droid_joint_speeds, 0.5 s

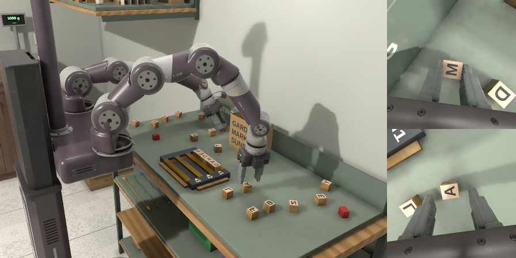R joints 27 44 19 81 16 39 67, 477 -355 878, 5 17 -98, 96 -29 -1, 52. L joints 2 81 6 30 34 45 92, 716 122 852, 36 -38 -85, -88 -45 -18, 29. Torso joints 719. Base. Camera -264 -1144 1526, 50 77 -40, 84 -54 2

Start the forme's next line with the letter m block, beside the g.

[0.00, 0.00, 0.00, 0.00, 0.00, 0.00, -0.01, 0.45, 0.01, -0.79, 0.40, 0.61, 0.12, -0.09, -0.24, 1.00, 0.000, 0.000, 0.000, 0.000]
